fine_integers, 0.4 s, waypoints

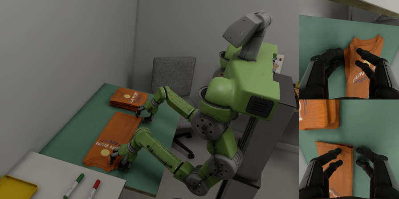R 523 -262 32, 47 6 -88, -87 -12 -48, 35, tips 18 -26 147, 18 25 147, -18 26 146, -18 -26 146. L 466 155 32, 47 7 -88, 87 12 47, 35, tips 18 26 147, 18 -25 147, -18 -26 147, -18 25 146. Base. Camera 59 921 1001, 28 -79 -54, -91 -40 10
52296,-26172,3224,-20596,17964,-4591,3517,1812,-2584,14668,1842,2533,14655,-1842,2573,14645,-1842,-2554,14645,46617,15455,3226,18209,20884,5286,3491,1838,2559,14670,1842,-2532,14667,-1842,-2565,14652,-1842,2525,14650,0,0,0

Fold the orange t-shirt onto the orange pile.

51710,-26104,7445,-20896,18263,-4149,3707,1812,-2684,14668,1842,2744,14660,-1842,2701,14646,-1842,-2689,14646,45994,15421,7461,18478,21205,4791,3694,1838,2736,14671,1842,-2753,14673,-1842,-2666,14652,-1842,2744,14655,0,0,0
